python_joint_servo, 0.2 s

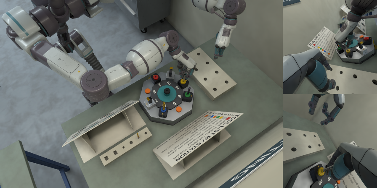R joints 110 -4 -94 85 41 -88 70, 720 298 168, 15 -23 -96, 96 29 8, 0, tips 22 45 153, 24 71 155, 9 56 79. L joints 92 64 -54 74 106 -78 -54, 773 506 233, 1 -1 -100, -50 86 -1, 24, tips 22 -27 153, 22 -89 155, 8 -54 92. Torso joints 453. Base. Camera 1031 -276 1164, -37 28 -89, 71 70 -7
right.servo_j([1.928, -0.069, -1.632, 1.480, 0.718, -1.530, 1.225])
right.gripper.move(0.000)
right.move_thumb(0.022, 0.045, 0.153)
right.move_index(0.024, 0.071, 0.155)
right.move_middle(0.009, 0.056, 0.079)
left.servo_j([1.611, 1.112, -0.947, 1.291, 1.853, -1.365, -0.949])
left.gripper.move(0.024)
left.move_thumb(0.022, -0.027, 0.153)
left.move_index(0.022, -0.089, 0.155)
left.move_middle(0.008, -0.054, 0.092)
torso.move(0.453)
base.move(0.000, 0.000, 0.000)

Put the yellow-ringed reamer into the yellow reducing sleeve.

right.servo_j([1.927, -0.069, -1.633, 1.481, 0.717, -1.529, 1.226])
right.move_thumb(0.022, 0.043, 0.153)
right.move_index(0.024, 0.073, 0.155)
left.move_index(0.023, -0.089, 0.155)
left.move_middle(0.008, -0.054, 0.093)
